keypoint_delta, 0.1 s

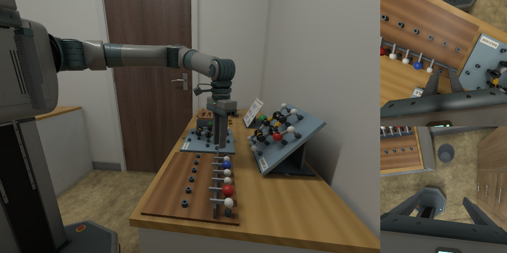R -300 49 261, 0 100 0, -42 0 -91, 128. L 104 259 634, 0 100 1, -36 -1 93, 29. Base. Camera 337, -1 29 96, 100 2 0

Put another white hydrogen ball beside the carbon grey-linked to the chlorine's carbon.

R500500500500500500500500500 L498500435511501500494500495 B500500500
